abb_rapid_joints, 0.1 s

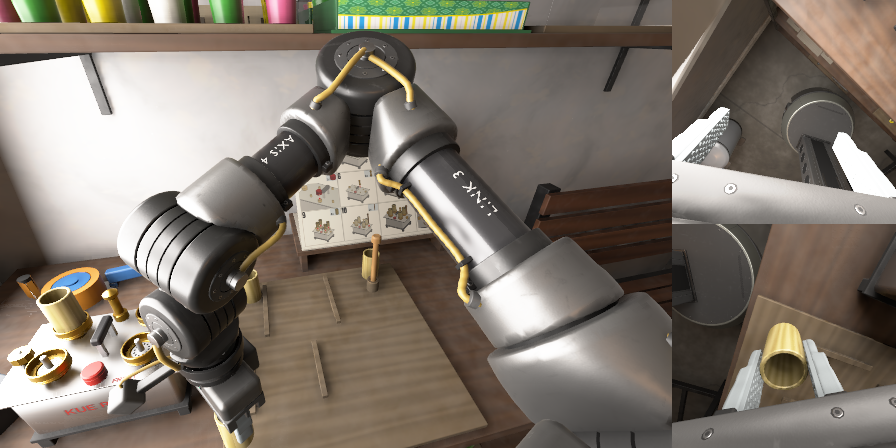R joints 118 8 -107 126 -63 15 -76, 382 -60 104, 0 0 -100, 97 23 0, 40. L joints -9 135 30 126 -72 44 155, 361 396 281, 0 0 -100, 10 -99 0, 110. Torso joints 603. Base. Head -34 32. Camera 124 -51 541, 70 -48 -52, -56 -83 0
T_ROB_R: MoveAbsJ [118.5,7.5,-107.2,125.7,-62.9,15.4,-75.6], vmax, fine, tool0;
T_ROB_R: g_MoveTo 40.2;
T_ROB_L: MoveAbsJ [-8.9,134.6,30.0,125.7,-71.7,43.7,154.9], vmax, fine, tool0;
T_ROB_L: g_MoveTo 110.0;
Set_torso [603.0];
Set_base [0.0,0.0,0.0];
Set_head [-34.4,31.7];

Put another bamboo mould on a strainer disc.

T_ROB_R: MoveAbsJ [122.8,7.8,-106.7,116.7,-64.4,23.7,-82.1], vmax, fine, tool0;
T_ROB_R: g_MoveTo 30.3;
T_ROB_L: MoveAbsJ [-8.9,134.7,30.0,125.6,-71.8,43.8,154.8], vmax, fine, tool0;
